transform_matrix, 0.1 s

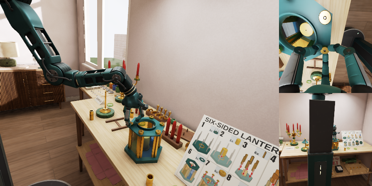R 468 -302 172, 1 0 -100, -90 45 -1, 19, tips 0 -19 152, 14 8 151, -16 9 151. Base. Camera 110 -814 544, 58 75 -33, 81 -58 9
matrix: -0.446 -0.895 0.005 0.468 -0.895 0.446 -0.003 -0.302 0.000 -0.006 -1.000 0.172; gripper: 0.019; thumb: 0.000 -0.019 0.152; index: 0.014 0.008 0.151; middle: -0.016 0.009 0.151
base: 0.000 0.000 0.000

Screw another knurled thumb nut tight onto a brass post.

matrix: -0.414 -0.910 0.006 0.470 -0.910 0.414 -0.003 -0.302 0.000 -0.006 -1.000 0.172; gripper: 0.006; thumb: 0.000 -0.020 0.152; index: 0.015 0.008 0.151; middle: -0.017 0.009 0.151
